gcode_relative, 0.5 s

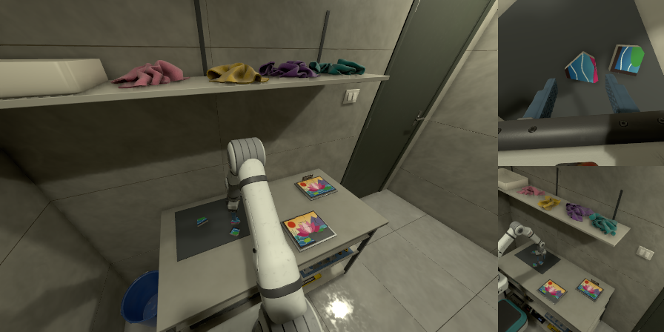R 616 -60 75, 0 0 -100, -87 49 0, 61. Base. Camera 6 116 824, 76 -32 -56, -39 -92 0

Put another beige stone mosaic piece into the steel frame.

G91 G1 X1.7 Y2.2 Z-10.5 A0.0 B0.3 C5.0 S61.4
